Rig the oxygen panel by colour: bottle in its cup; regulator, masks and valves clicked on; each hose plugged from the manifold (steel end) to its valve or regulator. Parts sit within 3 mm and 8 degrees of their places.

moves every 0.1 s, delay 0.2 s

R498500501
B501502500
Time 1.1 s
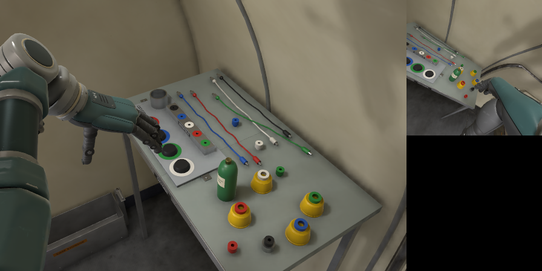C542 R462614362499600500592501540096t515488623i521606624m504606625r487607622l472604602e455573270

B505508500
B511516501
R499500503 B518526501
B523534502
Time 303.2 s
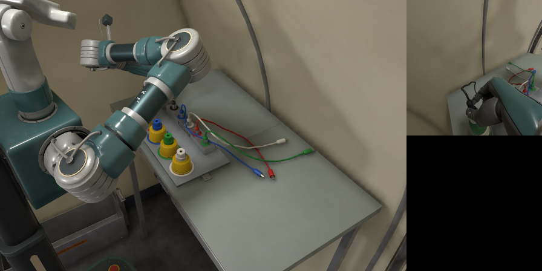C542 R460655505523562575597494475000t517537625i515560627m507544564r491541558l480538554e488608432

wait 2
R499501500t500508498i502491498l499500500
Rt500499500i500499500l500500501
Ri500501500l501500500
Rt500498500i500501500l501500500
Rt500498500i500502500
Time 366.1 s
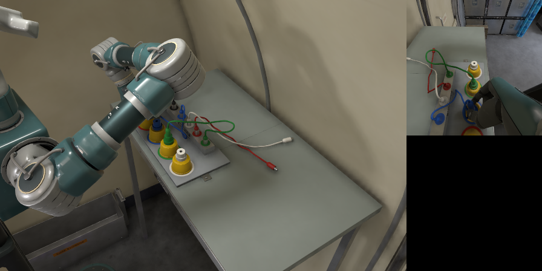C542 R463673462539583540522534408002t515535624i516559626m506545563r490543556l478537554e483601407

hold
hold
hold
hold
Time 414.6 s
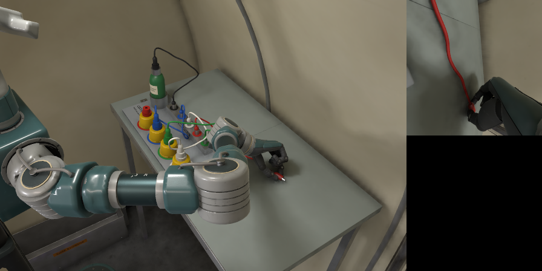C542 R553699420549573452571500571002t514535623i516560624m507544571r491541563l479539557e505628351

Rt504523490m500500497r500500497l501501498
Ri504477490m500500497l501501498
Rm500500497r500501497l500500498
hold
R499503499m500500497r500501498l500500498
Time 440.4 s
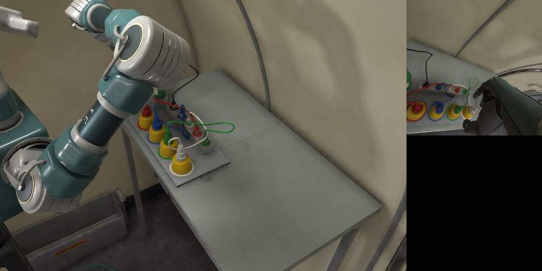C542 R459635453500600500600500510032t515514624i515579626m506543574r490540566l478539560e476577380

done
